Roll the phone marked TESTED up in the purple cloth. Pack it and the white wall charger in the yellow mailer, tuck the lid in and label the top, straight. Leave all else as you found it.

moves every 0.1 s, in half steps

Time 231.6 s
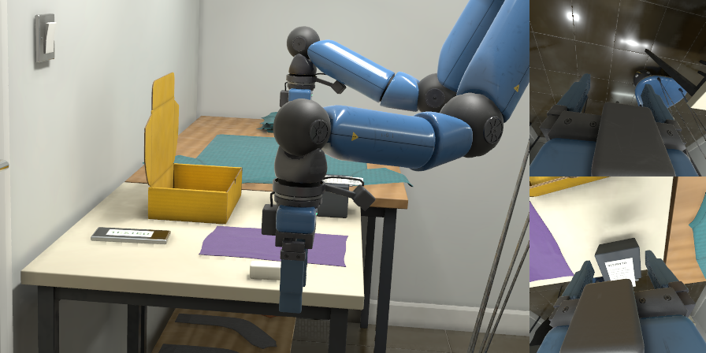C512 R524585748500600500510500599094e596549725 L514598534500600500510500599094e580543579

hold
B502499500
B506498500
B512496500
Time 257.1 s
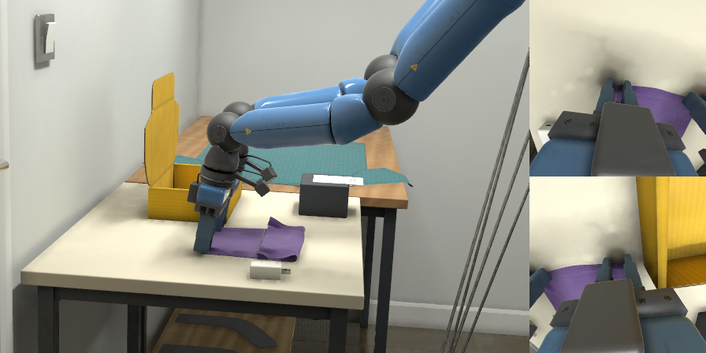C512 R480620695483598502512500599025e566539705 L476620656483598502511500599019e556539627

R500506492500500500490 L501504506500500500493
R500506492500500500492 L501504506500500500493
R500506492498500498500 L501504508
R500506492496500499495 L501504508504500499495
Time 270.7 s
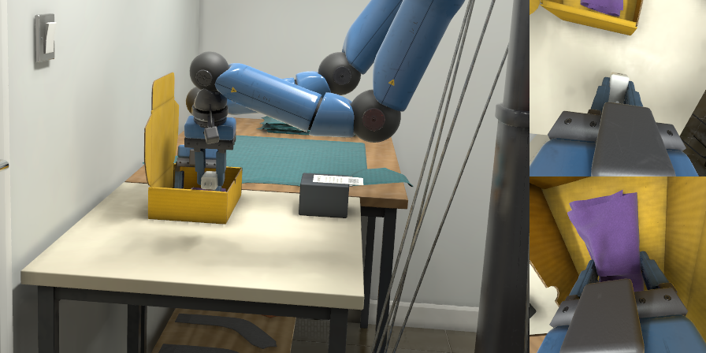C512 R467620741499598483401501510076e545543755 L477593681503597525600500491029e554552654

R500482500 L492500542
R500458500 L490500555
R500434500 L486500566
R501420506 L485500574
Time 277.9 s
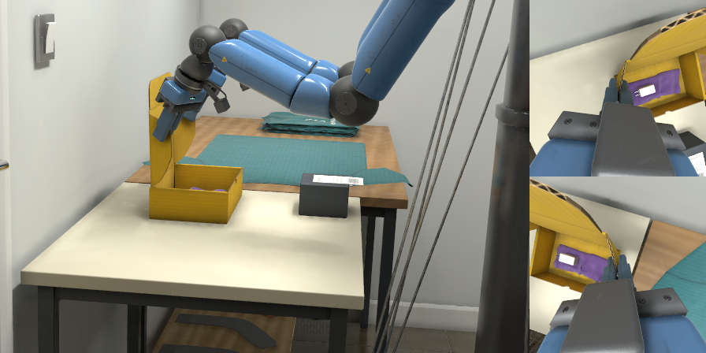C512 R456576778455588483464499593008e556548768 L449576709458587525554501584007e545546665

R525510479499576506500 L531510514501426506500
R527512479494572513500 L533514514506430509500
R527516481491566518500 L533518512511436514500
R529520482488556521500 L534522510515444517500
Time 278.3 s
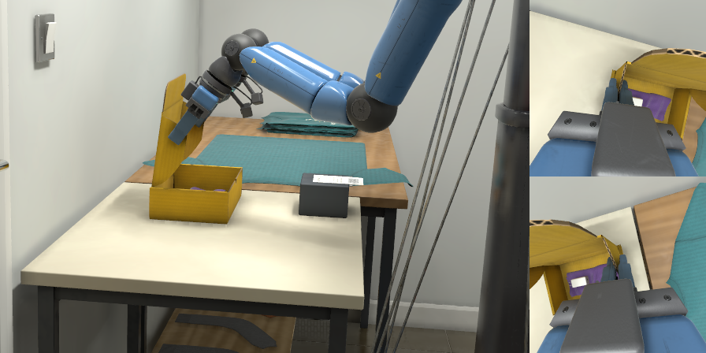C512 R463579773443582509521504598009e570554760 L456578713442581502499497600007e554550669

R530522484486548525500 L534526508518452519500
R528526489487538527500 L533530504520462521500
R527528491489526527500 L531532500519474523500
R526530495493512526504 L528534495513486526507
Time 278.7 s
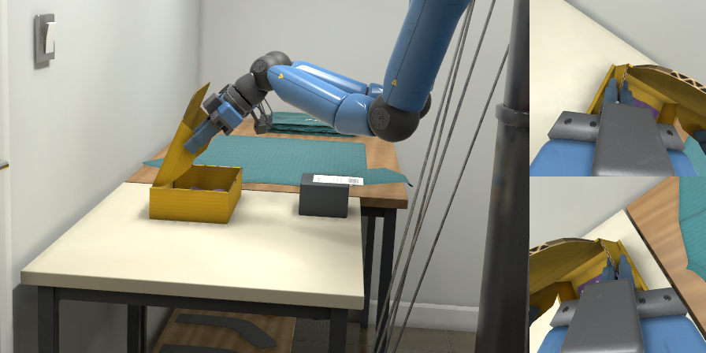C512 R469584771430569517541519589010e587557757 L463583714428569496478482596008e564553666

R524530499497502525500 L525536493509496525500
R521530502501496524500 L521536490504504524500
R519530503504494522500 L519536490502508522500
R515526503508492519500 L515532493498510521500
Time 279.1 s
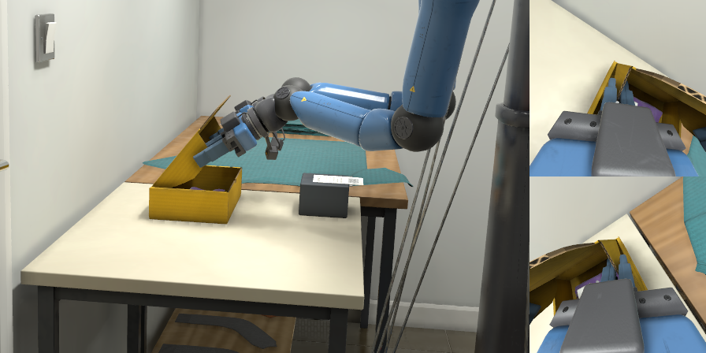C512 R474590770418554516533523591009e601557756 L468589713416555501486477596010e574556658

R511522504507492515500 L511528494495508515500
R507516505506494509500 L507520495496506511500
R505512503503496506500 L503516495497504507529
R502506502500498502500 L501512496498502502500
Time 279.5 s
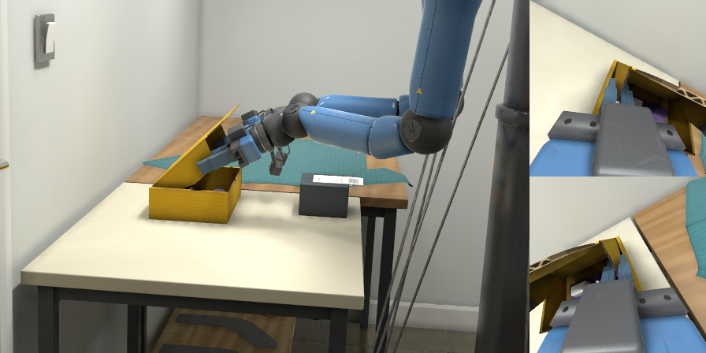C512 R476593771413547514527521594009e606556756 L470592713412547503492479598009e578557655

hold
hold
R498502502498500498506
hold
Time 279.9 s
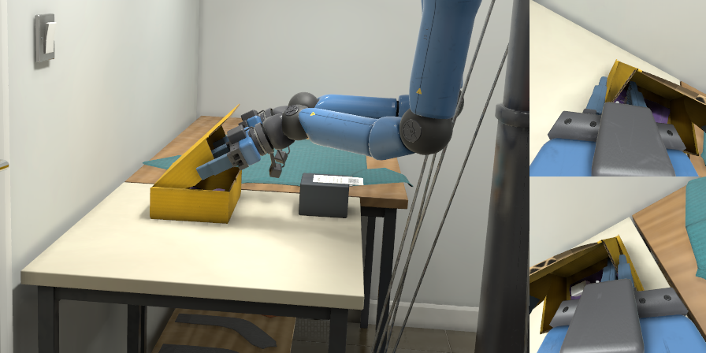C512 R476593771413548514527521594008e606556756 L469593712412548503492479598038e578557655

R500502500 L502498500
L510492498496504501500
L521488494488510502500
L541478490484514501500
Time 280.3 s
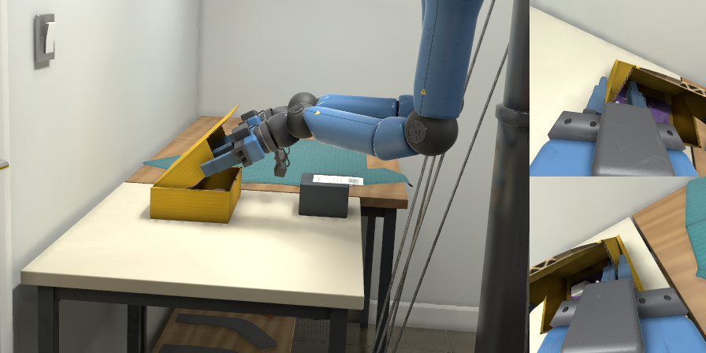C512 R476593771413548514527521594008e606556756 L473591711412547505497485599038e580557653

L553472490482514501500
L548474493484512501500
L534480496490508502500
L518490499494504501500
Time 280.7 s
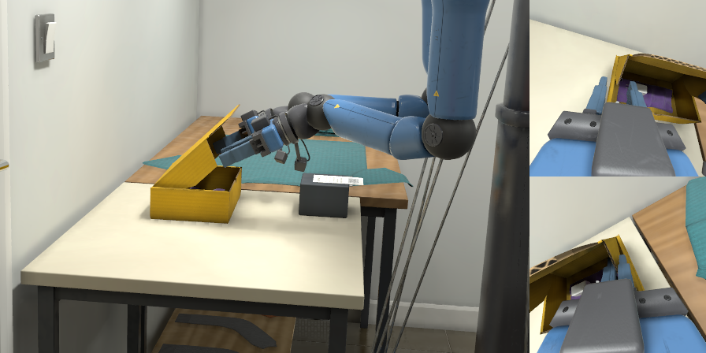C512 R476593771413548514527521594008e606556756 L482586710412547507505494600038e587557646

hold
L500500500500500500500
hold
L499500496
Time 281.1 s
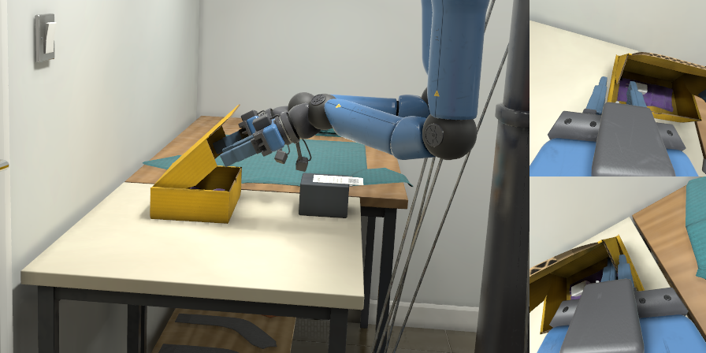C512 R476593771413548514527521594008e606556756 L483586710412547507505495600038e587557646

L498496480
L493492461500502500500
L471488442495510497500
L448484439489520496497
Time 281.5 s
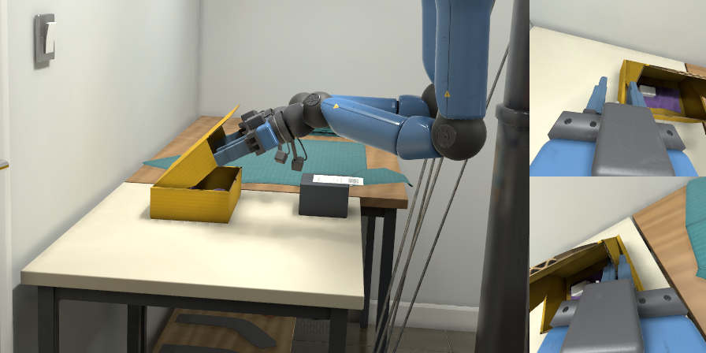C512 R476593771413548514527521594008e606556756 L478584700413549511511498599038e591557643

L429484467485532495500
L420486499480538493500
L418488517476542492500
L417492534474552491500
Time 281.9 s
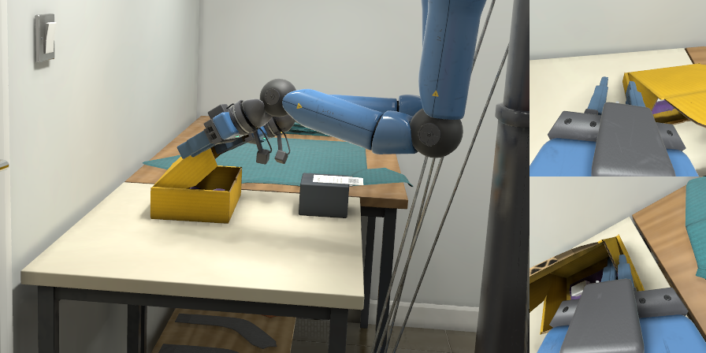C512 R476593771413548514527521594008e606556756 L460581700422556528540511591035e582557650

L417496544471560489500
L422500559467566488496
L431508578463574487500
L451516595463576485500
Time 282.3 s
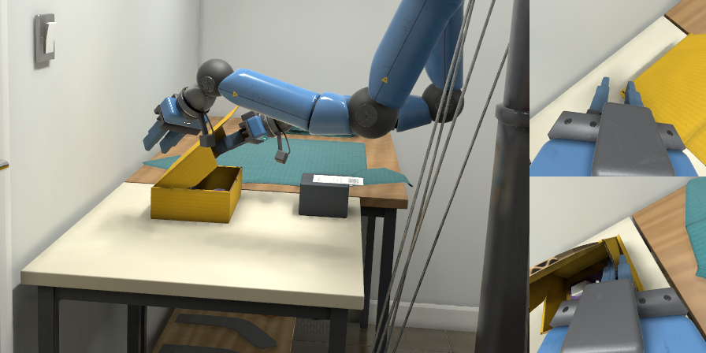C512 R476593771413548514527521594007e606556756 L444582714448572546581524554031e553551660

L474522602463572487500
L491524603467566488497
L504528599471556489500
L516530586476546492500
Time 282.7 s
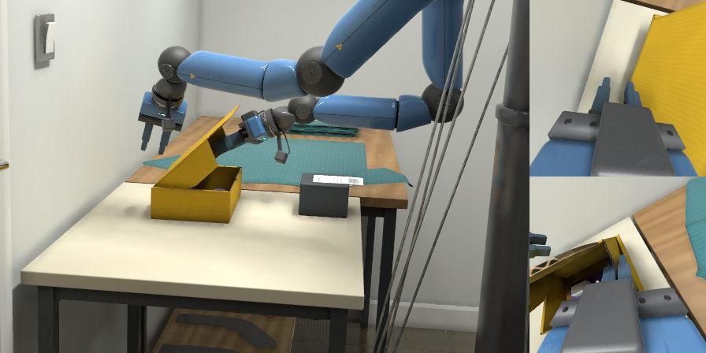C512 R476593771413548514527521594007e606556756 L442588737478587545597523505028e529534674

L527532556485530495500
L532532529491516496500
L528528509
R500500500500500500530 L520518500
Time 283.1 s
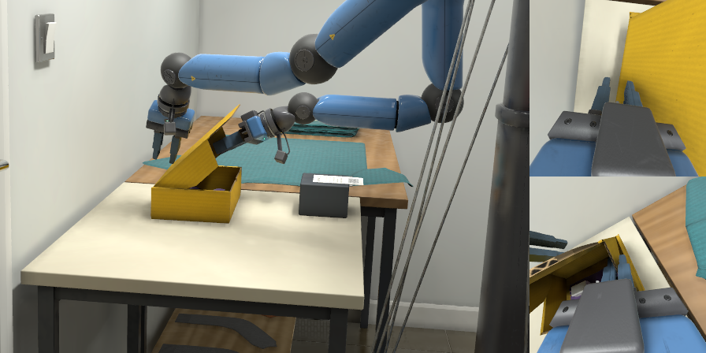C512 R476593771413548514527521594007e606556756 L448594743484590541598520493028e526529681

L510510498
hold
hold
L502506500
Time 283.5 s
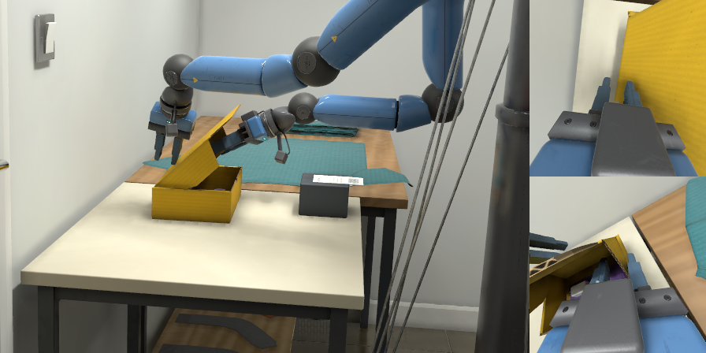C512 R476593771413548514527521594038e606556756 L449594743484590541598521493028e527530680

hold
R504496499502498500500
R515492503508492500500
R532484508514486499500
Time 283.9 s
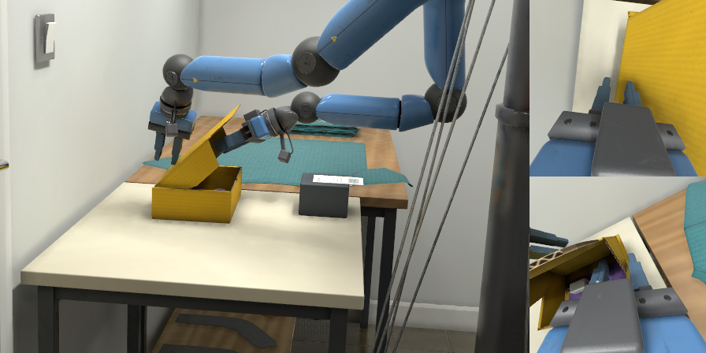C512 R478592772413547512523517596038e607556755 L449594743484590542598520493028e527530680

R556470508518480499500
R567464510511482494500
R547468524481492483500
R521472535450500475500
